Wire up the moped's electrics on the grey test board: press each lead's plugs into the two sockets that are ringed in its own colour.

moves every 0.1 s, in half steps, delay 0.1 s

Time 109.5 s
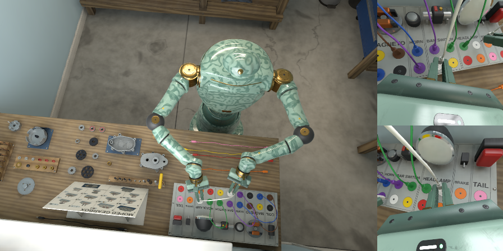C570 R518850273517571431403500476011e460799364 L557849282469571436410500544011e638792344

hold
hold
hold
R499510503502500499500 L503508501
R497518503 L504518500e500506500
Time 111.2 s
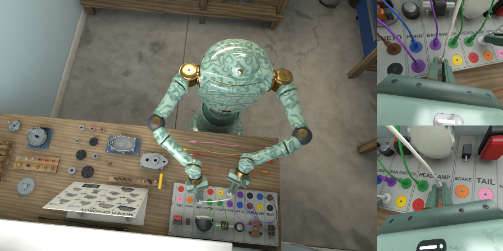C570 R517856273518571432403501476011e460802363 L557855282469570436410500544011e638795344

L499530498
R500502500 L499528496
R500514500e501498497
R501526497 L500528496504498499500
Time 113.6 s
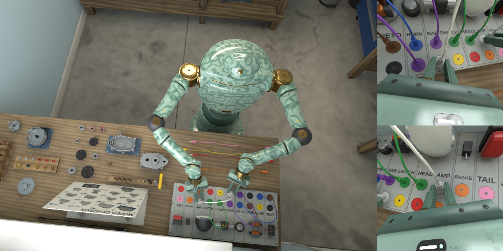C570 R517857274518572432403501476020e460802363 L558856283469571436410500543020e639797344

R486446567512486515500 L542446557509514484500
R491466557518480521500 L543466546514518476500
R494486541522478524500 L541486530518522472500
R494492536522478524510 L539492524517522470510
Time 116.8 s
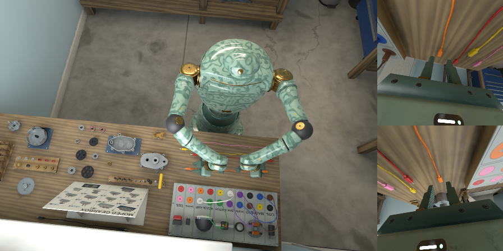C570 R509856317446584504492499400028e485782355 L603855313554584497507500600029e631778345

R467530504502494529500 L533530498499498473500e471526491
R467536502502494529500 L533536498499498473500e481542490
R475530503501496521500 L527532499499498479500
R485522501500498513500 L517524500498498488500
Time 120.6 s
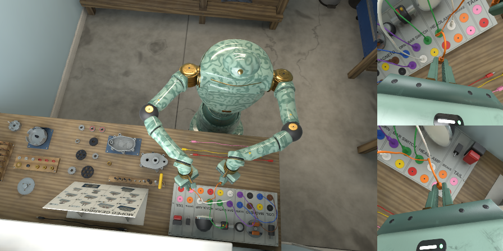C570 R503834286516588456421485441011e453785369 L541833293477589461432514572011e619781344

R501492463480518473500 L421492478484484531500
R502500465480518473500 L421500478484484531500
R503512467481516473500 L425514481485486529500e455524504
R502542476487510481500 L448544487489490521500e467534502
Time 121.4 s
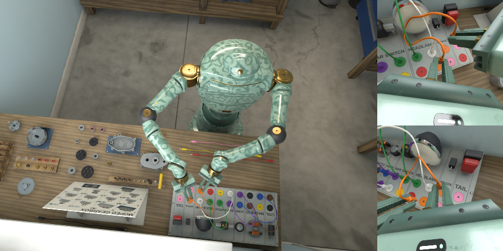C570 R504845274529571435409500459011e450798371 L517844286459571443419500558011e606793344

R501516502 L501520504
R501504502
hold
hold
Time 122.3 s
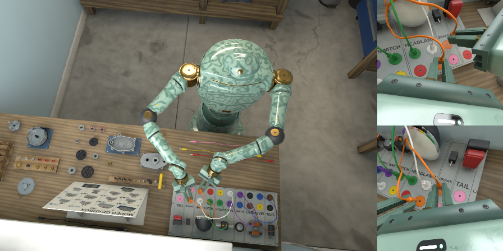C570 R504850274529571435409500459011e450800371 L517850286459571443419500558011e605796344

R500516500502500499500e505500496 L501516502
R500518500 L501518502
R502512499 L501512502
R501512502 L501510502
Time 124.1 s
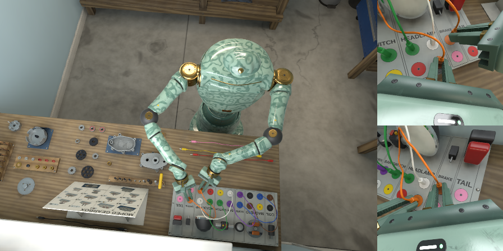C570 R504855274529570435409500460011e451802370 L517857286458570442419500558011e604802345

R502536495 L497522497
R502536495 L497516499
R502536495 L497510499
L498504501
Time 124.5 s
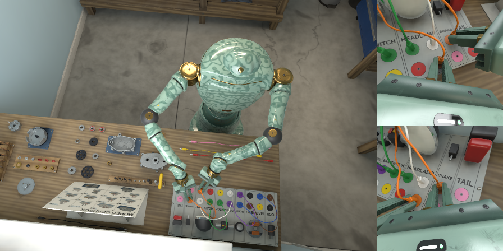C570 R504857274529570435409501460011e451804370 L517857286458570441419500558011e604801345

R501522497 L498500501
R501518497 L498498501
R500510500
R500504500
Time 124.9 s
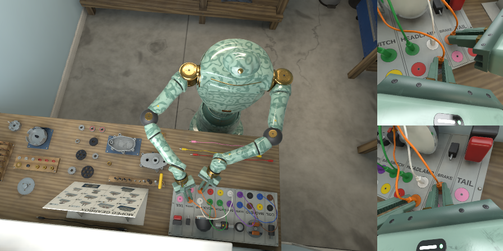C570 R504857274530570435409501459011e451804371 L517857286459571442419500558011e604801345

R500500500
hold
R503498501
hold
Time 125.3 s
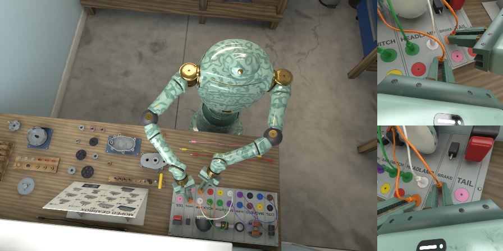C570 R504857274529571436409501459011e451803370 L517857286459571443419500558011e605801345

hold
R501498502500500500510 L501498502500500500510
R501498502500500500509 L501498502500500500509
hold
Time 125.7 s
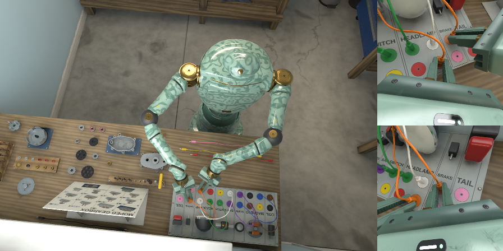C570 R504857274529571436409501459021e451803370 L517857286459571443419500558021e605801345

R500500500
R498496505 L504496505
R490472531501498502500 L522472526501502497500e531466493
R483448559504496505500 L544446550502504495500e558440489
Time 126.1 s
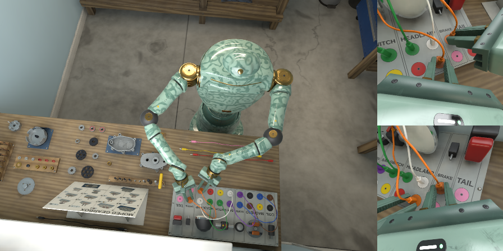C570 R504857274529571436409501459020e451803370 L517856286459571443419500558020e605800345

R490448576509490514500 L566446563505510485500e572434493
R502464580516484520500 L578464563511516477500e570440498
R509482576520480525500 L583482557513520472500
R511490571520480527510 L581490553515520471510
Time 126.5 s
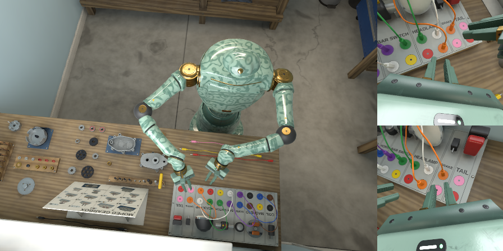C570 R502848288527577442412495453020e443796377 L529847298462577448423505564020e618788343

R513492570520480527500 L579492552514520469500
R517494568520478527500e509464495 L578494550514520469500
R518496566520478527500 L578496550514520469500
R515498565520480527500 L577498548516520469500
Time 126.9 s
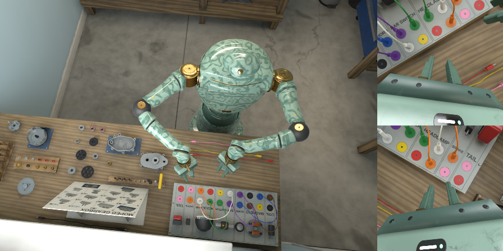C570 R504846304517589458423486438030e444787378 L547845309474589462437514576030e631779345

R515500565520480527500 L576500549516520469500
R517498564520480527500 L575500547514520469500
R517500564520480527500 L575500547514520469500
R517502564520480527500 L577500546514520469500
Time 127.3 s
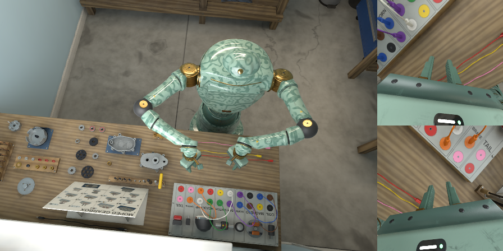C570 R507846317505596472436482426030e448782375 L563845319489596473452518586030e638774348

R516502562520480527500 L575502547514520469500
R516502562520480527500 L572502546514520469500
R516506560520478527500 L572504544514520469500
R515508558520480527500 L570506545514520469500
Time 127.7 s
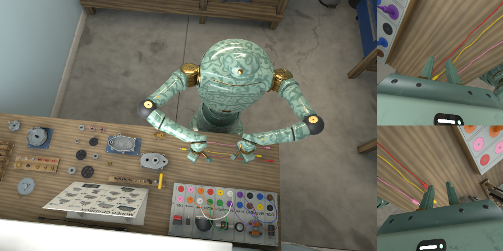C570 R511847330489598485451482415030e455776371 L578846328507598483469518593030e642770350

R515510558520480527500 L569510543514520469500
R514510557519480527500 L567512544514520469500
R514514555519480527500 L566514542514520467500
R513516553520480527500 L564516540514520467500
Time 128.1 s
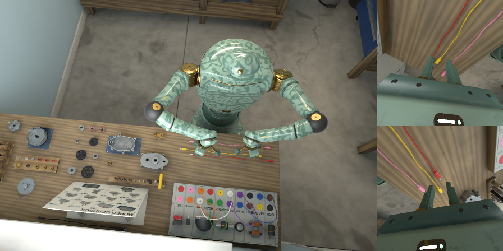C570 R513849340474596494466485407030e462772366 L590848336523597489484515598030e644768351

R513518553520480525500 L561520539514522469500
R512520551518480525500 L561520537515520471500
R513520548518482525500 L558520536515518471500
R511518543516484522500 L550518533512516474500
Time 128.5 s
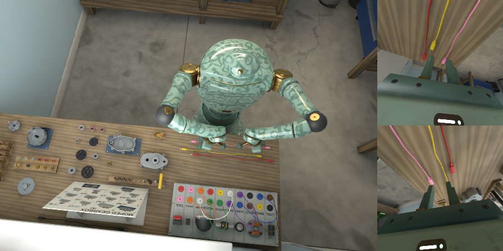C570 R516853352454589502484494401030e479770359 L605852345545589494502505600030e642767351

R507512530512490515500 L534512522508512482500
R504506516505494507500 L517504511503506490500
R502502506503498501500 L504500505
hold
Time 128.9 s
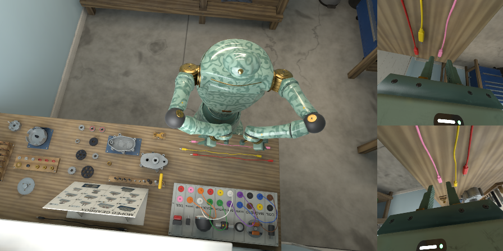C570 R517856358446584504491499400030e486771358 L611855349554584495510500600030e641768350

hold
hold
R480516503502500516496 L519516499498500484496
R460534506503498531500 L535534498498500471500
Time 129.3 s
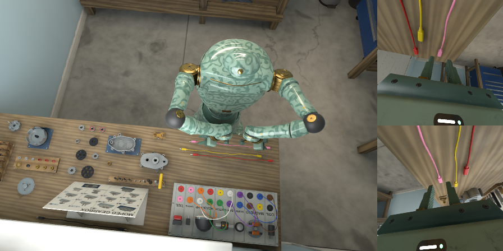C570 R517856358445584505491500400030e487771357 L611855349555584494510500600028e639768350

R459538504502498529500 L535538496498498471500
R471528502501498519500 L525530497499498479500
R482522504500500511500 L515522501498500488500
R491520503500500506500 L509518501498500494500
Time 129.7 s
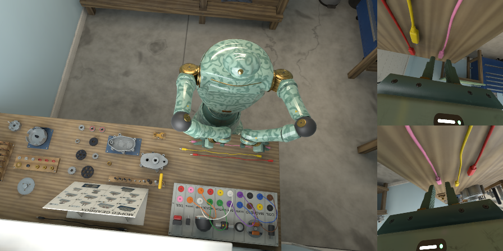C570 R510862358432573505492500400026e493775355 L617862348569573495509499600026e631772347

R496518500 L506518500e506524493
R496516500 L504518500e512526493
R496510501
R499504503 L501502502
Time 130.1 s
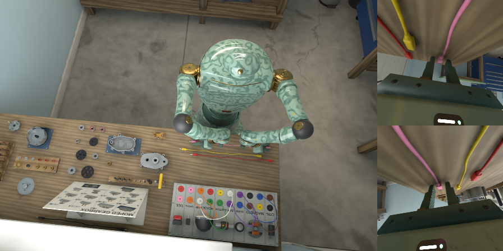C570 R508866358430571506492500400026e494778354 L619866348571571494509500600026e631777346

R499504503500500500474 L501502502500500500474
hold
hold
hold
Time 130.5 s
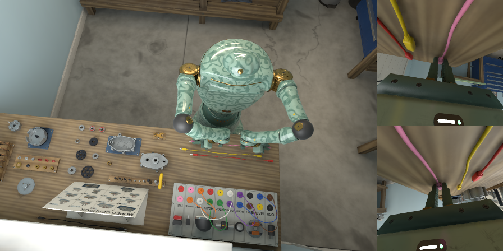C570 R508866359429570506492500400011e494778354 L619866348571571493509501600011e631777346

hold
hold
R495484487490508489500 L479482495499496513500
R493462475480516480500 L458460485496492525500
R492446471476520475500 L447446479494490530500
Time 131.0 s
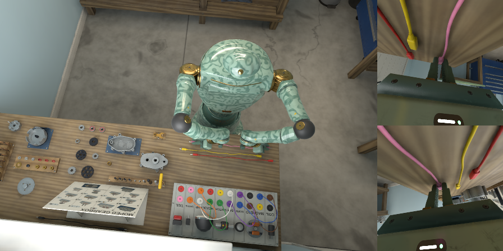C570 R508863356435576505486494401011e488774356 L615862346564576494506503600011e634774347

R492446473478520476500 L446448481492488531500
R491450469478520476500 L446452480492488531500
R491454465478520476500 L442456475492490531500
R490458461478520476500 L438460472492490531500
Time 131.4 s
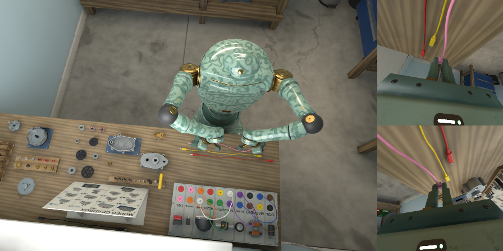C570 R506854350448585501472484405011e477768361 L605853342549587494498508600011e639768350

R489462459479520478500 L435462468492488531500
R489466453477520479500 L430466466492488531500
R490470448477520477500 L427472463491490529500
R486474445477520477500 L422476461491490529500
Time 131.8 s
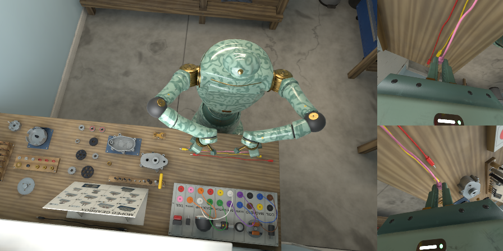C570 R504846341462592494455476414011e465765368 L591846335530595492488512599011e641766351

R486476443477520477500 L419476459492490531500
R486478439477520477500 L418478456490490531500
R488480438478520476500 L417480454490490531500
R485480437478518476500 L414482453490490531500
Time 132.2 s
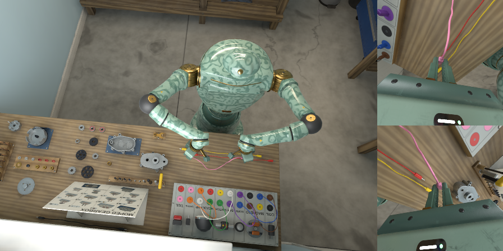C570 R502841329477596483439472426011e456767374 L574841326510599488478514596011e637768350

R485480437477518477500 L413482453492490531500
R485482437477520477500 L413484453492490531500
R485484435477520477500 L413484453490488531500
R484486433477520477500 L412486451490488531500
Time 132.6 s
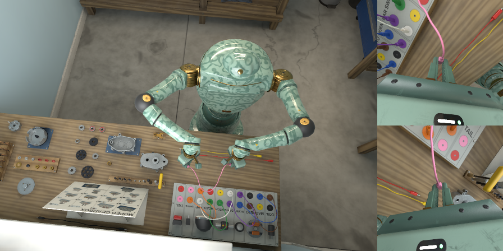C570 R498837313492595468423474442011e449772377 L553837315487597482466513593011e629774346

R487486435477520477500 L410486452490490531500
R487486435477520477500 L410486452490490531500
R487486435477520477500 L411488450490490531500
R486486433477520477500 L411488450490490531500
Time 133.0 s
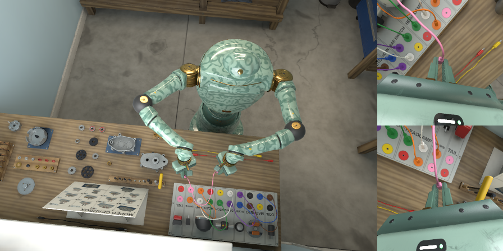C570 R495834299502589454411480458011e446777378 L535833305468591474457510590011e620780344

R486488433476520475500 L409490450490490531500
R486490433476520475500 L410492452490488531500
R487494435477520477500 L410496452490488531500
R487502435477520477500 L410502452490490531500
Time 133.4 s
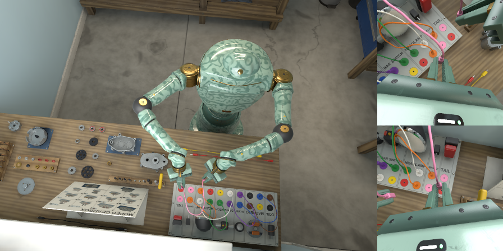C570 R493833286508581442404490473011e446781377 L518832295453582467449505586011e611785344

R488516438477518479500 L417516454491490529500
R493544458484512487500 L442546470492492520500
R500568483492504495500 L472570487495496510500
R503574497 L493574498e491540503
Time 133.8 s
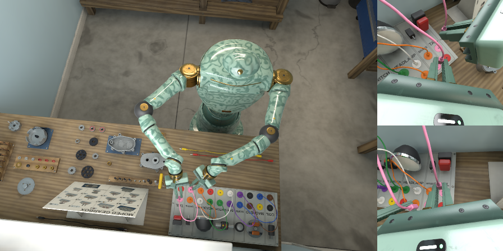C570 R490839275511572431401499484011e446788375 L504837287443572460444500583011e598795346

R503562501 L501564502e495530504
R501540504 L500540504
R501520504 L500520504
L501506502
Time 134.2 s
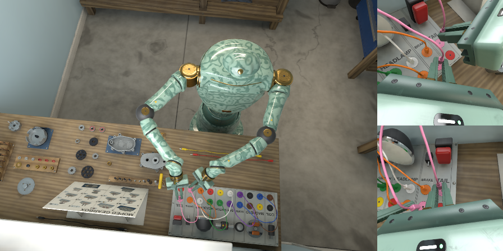C570 R490850275511571430401500484011e447795374 L503849287442571460444500583011e597802347

hold
hold
hold
hold
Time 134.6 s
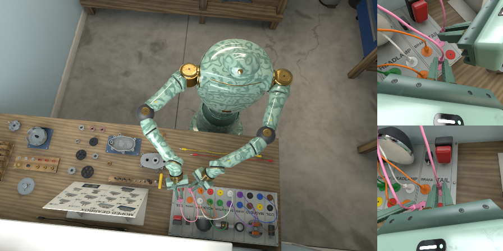C570 R491850275511571430401500484011e447795374 L503849287442571460444500583011e597802347

hold
hold
hold
hold
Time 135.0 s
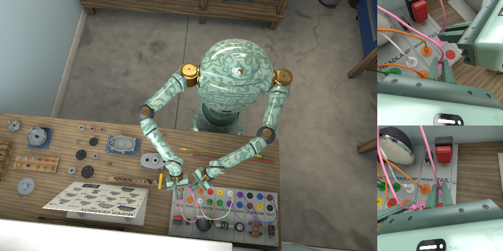C570 R491850275511571431401500484011e447795374 L503849287442571460444500583011e597802347

hold
hold
R501508502499500498500 L503508501
R501516502 L503518501501500502500
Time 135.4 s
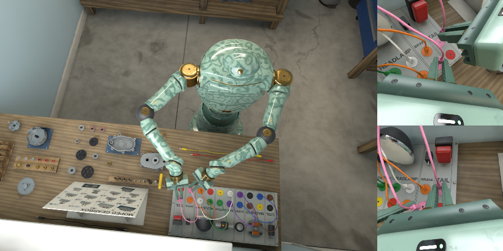C570 R491851275512571430401500484011e447795374 L504850287442571460444500583011e597803347

R499520503 L501520502
R501514502 L500514500
R501510502 L501512502
R501508502 L501510502
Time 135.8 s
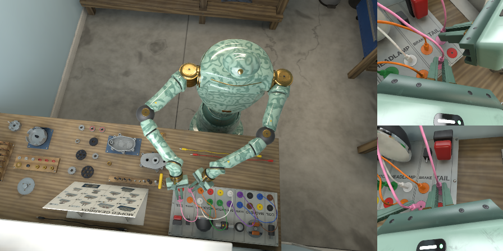C570 R491854276512571430401500484011e447797374 L504853287441571460444499583011e597805347

R501508502 L501508502
R500508500502500499500 L501506502
R500506500
hold
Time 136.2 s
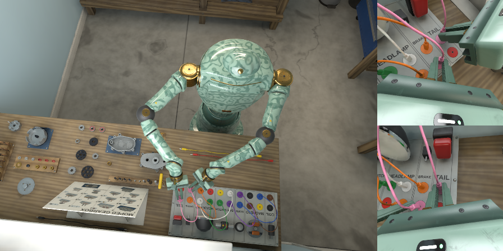C570 R490855276512571431401501484011e447798373 L504854287441570460443500583011e597806347

hold
L500518500
L498530501
L497532499
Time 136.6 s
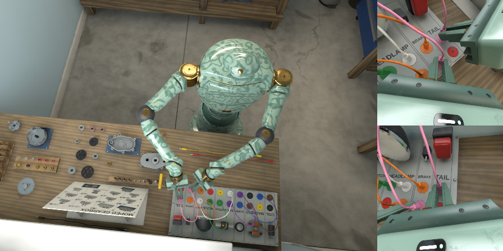C570 R490855276512571430401501484011e447798373 L504856287441570460444500583011e596807348

R500506500 L497534499
R502516499 L497528499
R502528499
R501534497e506508493 L497522499
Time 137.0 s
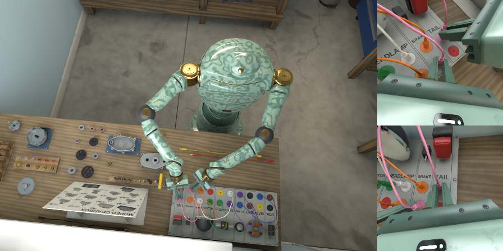C570 R491857276511570430401500484011e448799373 L504857287440569459444500583011e596808348

R501534497e506506493 L497518499
R501526497 L498510501
L500504500
R501522497 L501500502
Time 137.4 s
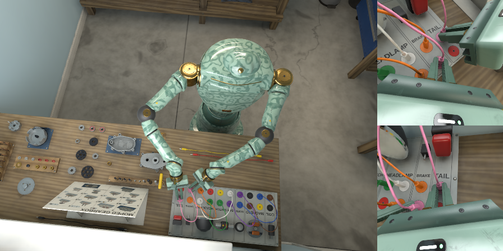C570 R490858276512570429401501484011e448799373 L504857287441569459443500582011e596808348

R500516500 L501498502
R500508500
R501502502
R501500502
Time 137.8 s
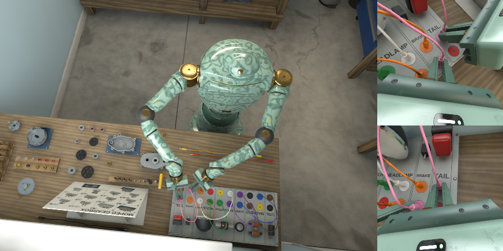C570 R490858276512570430401501484011e447798373 L504857287441570460444500583011e596808348

R501498502
R501496502
hold
hold
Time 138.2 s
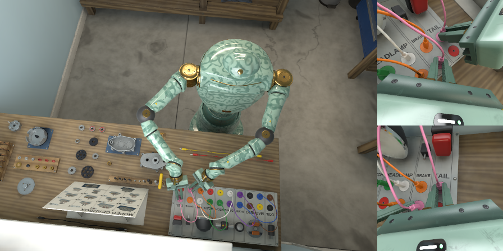C570 R490858275512571431401501484011e447798373 L504857287441570460444499583011e597807348

R501496502500500500510 L503498501499500498510
R501496502500500500509 L501498502500500500509
hold
hold
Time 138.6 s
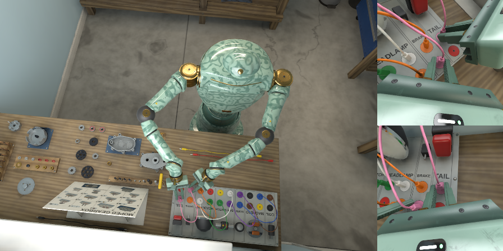C570 R490857276512571431401501484020e447798373 L504856287441570460444500583020e597807348

R500486517 L516486509501500497500
R498460548501498504500 L544458527500502496500e564452477
R501446566507492508500 L572444540503504490500e590434473
R510456569514484514500 L589456544506508481500e587438481
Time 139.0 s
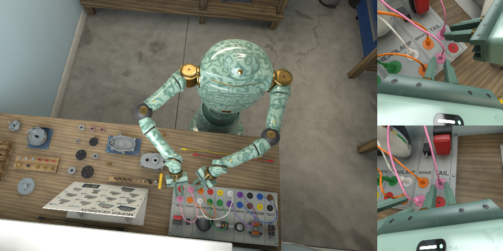C570 R490852282512572432402499483020e445796376 L509851290443572461444501583020e602803345

R518476560520480518500 L592474541507512474500e573452490
R523488551523478521500 L588486536509514471500e561456497
R524490549523478521510 L585490535509514471510
R524494549521476522500 L583494534509514471500
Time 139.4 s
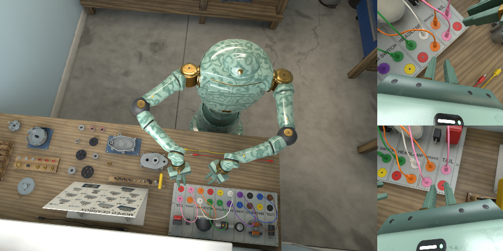C570 R494847295510583445407488466030e443787379 L530846299455584469453507588030e621790343

R525494544521476522500 L582494532509514471500
R526496542523476523500 L581496530509512471500
R526498542523478523500 L581498530508512469500
R523498540521478522500 L579498530508514469500
